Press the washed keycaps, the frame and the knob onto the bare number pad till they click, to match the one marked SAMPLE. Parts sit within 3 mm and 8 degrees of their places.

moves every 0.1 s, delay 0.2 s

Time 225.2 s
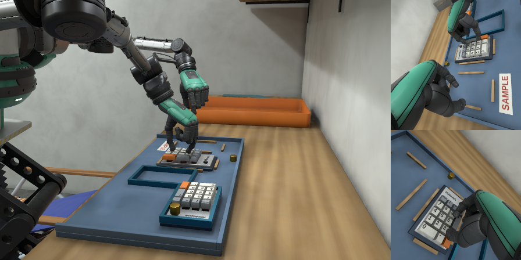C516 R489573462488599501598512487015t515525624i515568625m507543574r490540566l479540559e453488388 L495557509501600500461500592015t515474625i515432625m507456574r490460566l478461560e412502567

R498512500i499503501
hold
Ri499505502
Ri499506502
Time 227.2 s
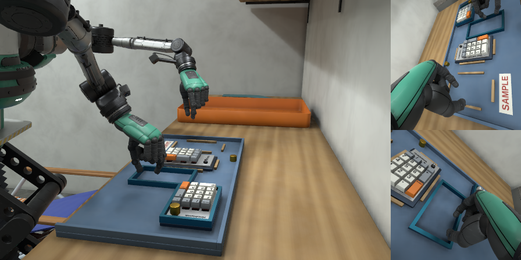C516 R471576436499600500598501480015t514526624i515568626m507544574r490540566l479540559e448485366 L495557509501600500461500592015t515474625i515432625m507456574r490460566l478461560e412502567

hold
R500504499
R500509499
R499511499
R499509500
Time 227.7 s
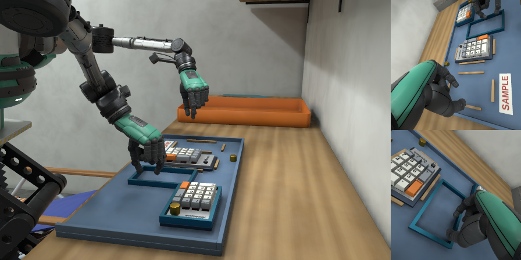C516 R471577436499600500598501480015t514526624i515568626m507544574r490540566l479540559e448486367 L495557509501600501461500592015t515474625i515432625m507456574r490460566l478461560e412502567

R497506501
R495502501
R493500500
R491499499
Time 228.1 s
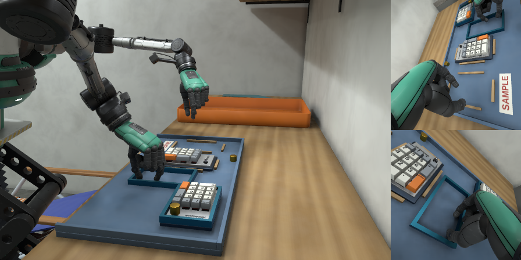C516 R470581436499600500598501479015t514526624i515568626m507544574r490540566l479540559e449488368 L495557509501600501461500592015t515474625i515432625m507456574r490460566l478461560e412502567

R489500499t501500500
R488500499
R488500499t500498501
R490500498e500499502
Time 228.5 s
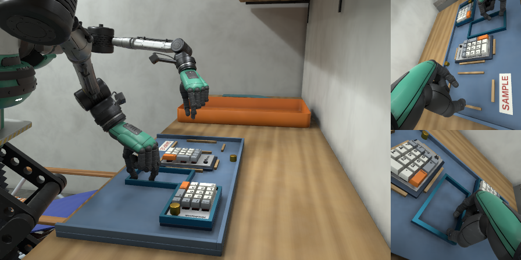C516 R467581435499600500598501479014t515527624i515568626m507544574r490540566l479540559e449488368 L495557509501600500461500592015t515474625i515432625m507456574r490460566l478461560e412502567

R494500499e500498503
hold
R502498500
R504496499t500499500
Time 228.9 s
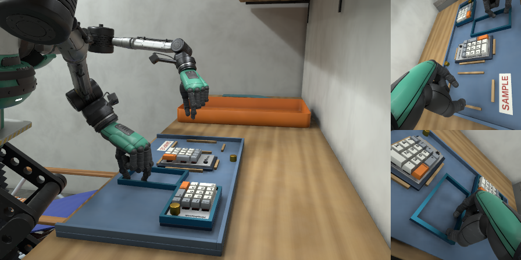C516 R463581435499600500598501479015t515526625i515568626m507544574r490540566l479540559e449488368 L495557509501600501461500592015t515474625i515432625m507456574r490460566l478461560e412502567

R504489499
R501485500
R500489500t500501500
hold
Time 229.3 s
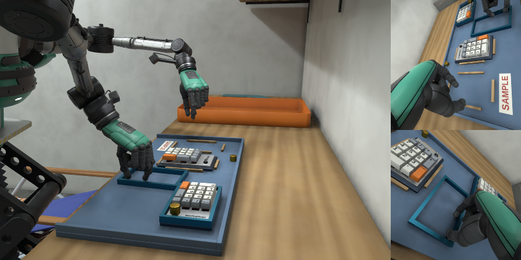C516 R464579434499600500598501479016t515525625i515568626m507544574r490540566l479540559e448486367 L495557509501600500461500592015t515474625i515432625m507456574r490460566l478461560e412502567

R500499500
hold
R500498499 L500500499
R502492496 L497504494500502500500
R506485490 L494508485500504500500
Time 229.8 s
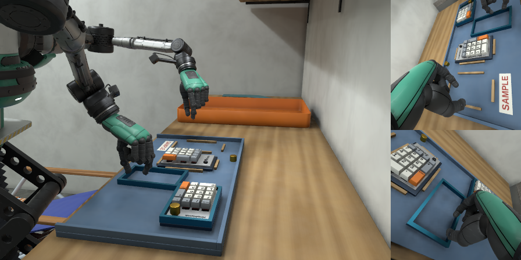C516 R464576435499600500598501479015t515526625i515568626m507544574r490540566l479540559e447485366 L495557509501600500461500592015t515474625i515432625m507456574r490460566l478461560e412502567

R515478479 L490509470500508500500
R523474467 L486508457500512500500
R528475460 L483507450500514500500
R529478457e467505460 L482506447500514500500
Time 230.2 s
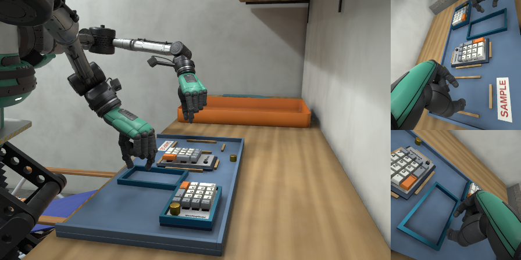C516 R467570430499600500598501480015t515526625i515568626m507544574r490540566l479540559e443481360 L493560503501600500467500594015t515474625i515432625m507456574r490460566l478461560e414503566

R528482460e470510465 L482505447500514500500e522502482
R525487465e475513473 L482505448500514500500e523501479
R519492474e483513482 L482504448500515500500e523502476
R511499483 L481507448500515500500e524505472
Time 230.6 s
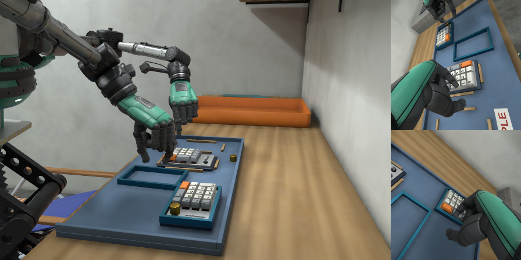C516 R480561413499600500598501480015t515526625i515568626m507544574r490540566l479540559e430482342 L486563481501600501487499599015t515474625i515432625m507456574r490460566l478461560e423505559

R505501492 L481507448499514500500e523506470
L482508449499514500500e522506467
L484510454500513500500
L486510461500511500500
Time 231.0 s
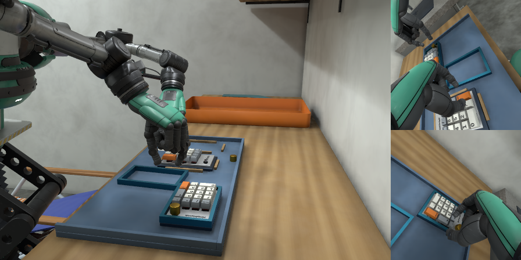C516 R486559406499600500598501480015t515526625i515568626m507544574r490540566l479540559e425485337 L479566458501600501509499600015t515474625i515432625m507456574r490460566l478461560e434507548

L490511473499507500500
L495510485499504500500
L498507495
L499503499
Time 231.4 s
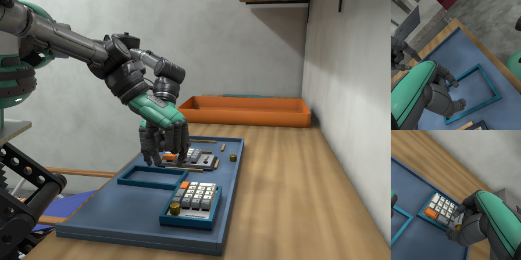C516 R486559405499600500598501480015t515526625i515568626m507544574r490540566l479540559e425485337 L474570441501600501525499597015t515474625i515432625m507456574r490460566l478461560e441510535

hold
hold
Lt500501500i500498501m500500501
Lt500509502i500489503m499499512
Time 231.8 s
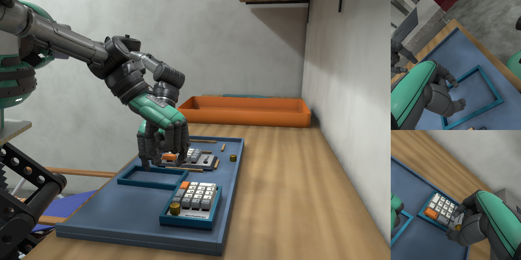C516 R486559406499600500598501480015t515526625i515568626m507544574r490540566l479540559e425485337 L473572440501600501526499597015t515474625i515432625m507456574r490460566l478461560e441512534

Lt500522502i504476502m498487534
Lt500531499i504472499m498461546
L500499500t500528497i507475497m498443537
Li506485497m502457518
Lt500508498m502474502
